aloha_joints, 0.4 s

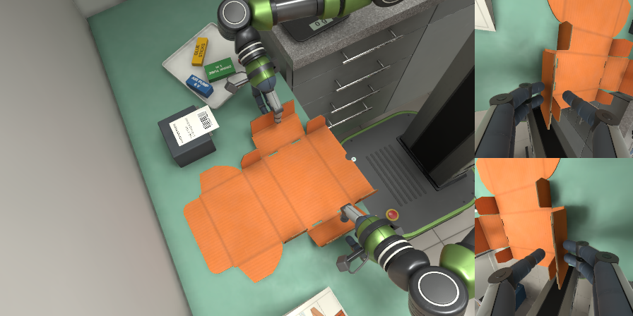R joints 12 7 88 66 -105 89, 494 -153 908, -2 43 -90, 3 -90 -43, 28, tips 0 -22 146, 12 23 147, -12 23 147. L joints 15 4 93 66 -104 90, 483 171 911, 3 -42 -91, 3 -91 42, 28, tips 0 22 146, 12 -23 147, -12 -23 147. Torso joints 713. Base. Camera 669 244 1656, -6 -40 -91, -90 42 -13
[0.268, 0.066, 1.618, 1.149, -1.823, 1.565, 0.22, 0.000, 0.022, 0.146, 0.012, -0.023, 0.147, -0.012, -0.023, 0.147, 0.216, 0.121, 1.542, 1.148, -1.834, 1.550, 0.22, 0.000, -0.022, 0.146, 0.012, 0.023, 0.147, -0.012, 0.023, 0.147, 0.713, 0.000, 0.000, 0.000]

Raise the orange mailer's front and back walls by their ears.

[0.226, -0.120, 1.962, 1.032, -1.734, 1.519, 0.21, 0.000, 0.022, 0.145, 0.012, -0.022, 0.147, -0.012, -0.022, 0.147, 0.181, 0.214, 1.572, 1.090, -1.904, 1.716, 0.21, 0.000, -0.022, 0.145, 0.012, 0.022, 0.147, -0.012, 0.022, 0.147, 0.713, 0.000, 0.000, 0.000]
